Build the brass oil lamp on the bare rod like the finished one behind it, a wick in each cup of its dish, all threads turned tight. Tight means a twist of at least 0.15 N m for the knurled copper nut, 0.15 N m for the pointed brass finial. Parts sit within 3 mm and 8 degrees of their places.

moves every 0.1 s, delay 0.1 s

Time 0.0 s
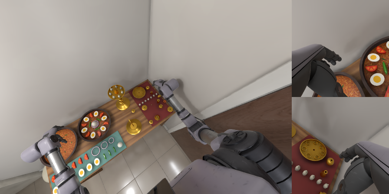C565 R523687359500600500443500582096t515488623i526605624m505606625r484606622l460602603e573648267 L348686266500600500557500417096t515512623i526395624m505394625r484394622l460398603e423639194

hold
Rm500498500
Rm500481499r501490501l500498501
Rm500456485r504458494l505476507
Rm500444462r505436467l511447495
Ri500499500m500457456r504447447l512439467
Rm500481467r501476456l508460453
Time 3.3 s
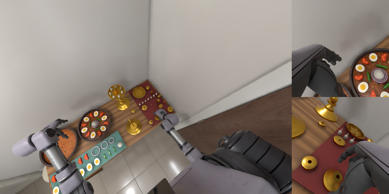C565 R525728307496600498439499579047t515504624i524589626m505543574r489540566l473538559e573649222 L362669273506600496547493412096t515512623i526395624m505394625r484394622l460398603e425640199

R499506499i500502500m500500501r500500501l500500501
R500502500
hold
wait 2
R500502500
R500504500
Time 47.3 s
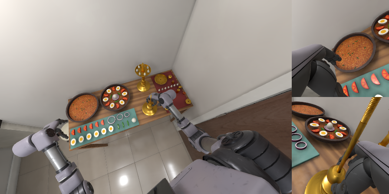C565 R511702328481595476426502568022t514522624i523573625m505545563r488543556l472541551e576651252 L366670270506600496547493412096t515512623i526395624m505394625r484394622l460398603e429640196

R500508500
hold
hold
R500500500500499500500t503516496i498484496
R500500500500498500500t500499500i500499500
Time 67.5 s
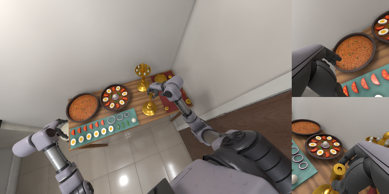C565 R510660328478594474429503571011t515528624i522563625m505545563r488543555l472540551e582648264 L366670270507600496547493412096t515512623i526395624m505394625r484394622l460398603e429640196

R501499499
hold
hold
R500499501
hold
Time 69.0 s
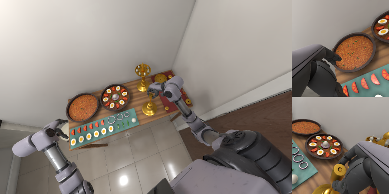C565 R510660327478594474429503571011t514528624i522563625m505545563r488543555l472540551e582648263 L366670270507600496547493412096t515512623i526395624m505394625r484394622l460398603e429640196

hold
hold
hold
R500508500
R500518500
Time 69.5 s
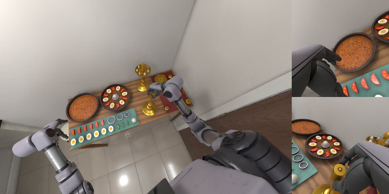C565 R510660328478594474429503571011t514528624i522563625m505545563r488543555l472540551e582648263 L366670270507600496547493412096t515512623i526395624m505394625r484394622l460398603e429640196

R500526500
R500531500
R500535500
R500537500
R500536500
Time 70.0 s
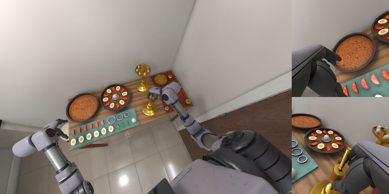C565 R510679328478594474429503570011t514528624i522563625m505545563r488543555l472540551e580650256 L366670270506600496547493412096t515512623i526395624m505394625r484394622l460398603e429640196

R500534500
R500526500
R500515501
R500506501t506524492
R500501500
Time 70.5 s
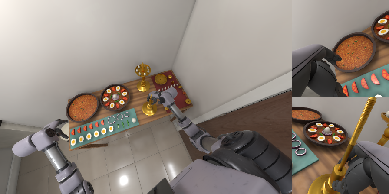C565 R510691328478594474429503571011t514528624i522563625m505545563r488543555l472540551e578651253 L366670270507600496547493412096t515512623i526395624m505394625r484394622l460398603e429640196

hold
hold
hold
R500500500500499500500t504516495i499484494
R500500500500498500500t501504499i500496499
R500500501500498500500t500499500i500501500
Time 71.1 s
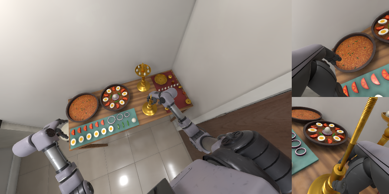C565 R510691328478594474429503570011t514528624i522563625m505545563r488543555l472540551e578651253 L366670270507600496547493412096t515512623i526395624m505394625r484394622l460398603e429640196

R501499502
R506494508t500499500i500501500
R512490515
R519494515t500497500i500503500
R524503510501501499500t500494500i500507500m500499504r500498504l500499503
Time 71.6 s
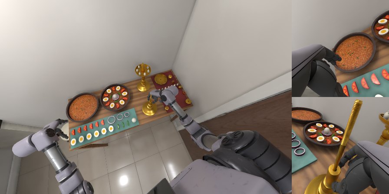C565 R513689331479594474428503569014t514526624i522565626m505545563r488543555l472540551e581649257 L366670270507600496547493412096t515512623i526395624m505394625r484394622l460398603e429640196

R536516505503503498500t501491500i501510500m500498507r500497506l501498505
R548527503505504496500t501490500i501511500m500499509r500498508l501498506
R554533500507502495500t501489500i501512500l500498505
R554536497509500494500m500501504r500500505l500499504
R552537493510499493500
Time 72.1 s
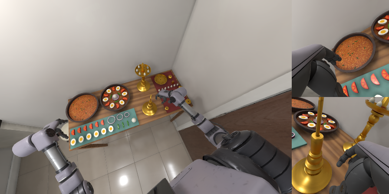C565 R537701334484597483430501572034t515513624i523580626m505543572r489541563l473538558e604641255 L366670270507600496547493412096t515512623i526395624m505394625r484394622l460398603e429640196

R545533491509497493500m500500502
R532524493506497495500
R520515495504499497500
R508507498
R502502499
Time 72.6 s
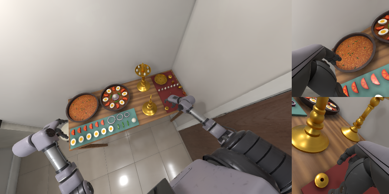C565 R556714331493600495428499569038t515510624i524583626m505543574r489540566l473537559e611638250 L366670270507600496547493412096t515512623i526395624m505394625r484394622l460398603e429640196

hold
hold
hold
hold
R495509494t500504500i500497500
R490518489t500506500i500495500
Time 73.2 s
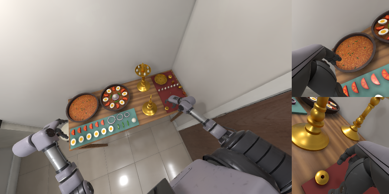C565 R556714331493600495428499570038t515510624i524583626m505543574r489540566l473537559e612638250 L366670270507600496547493412096t515512623i526395624m505394625r484394622l460398603e429640196

R490521489
R494519494t500504500i500495500
R498515498
R499509499t500501500i500497500
R500505499t500509499i499490498m500500498r500500498l500500499
